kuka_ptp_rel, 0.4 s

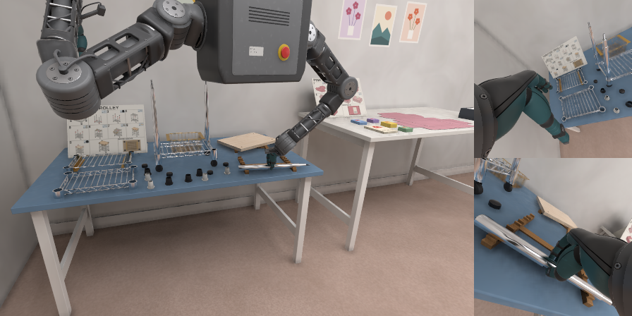R joints -10 60 -73 112 -46 -75 125, 218 -308 30, 22 -11 -97, 89 -38 25, 15, tips 15 32 124, 21 62 125, 4 62 125, -12 62 121. L joints -40 49 75 142 81 -94 11, 295 458 500, 0 0 -100, -100 0 0, 96, tips 15 12 123, 21 -106 124, 4 -106 125, -13 -107 122. Torso joints 366. Base. Camera -744 535 529, 78 -52 -34, -55 -84 2

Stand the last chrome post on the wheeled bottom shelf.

R: PTP_REL {A1 -1.21, A2 5.30, A3 1.19, A4 9.50, A5 1.55, A6 -3.34, A7 -3.13}
R: GRIP(0.3)
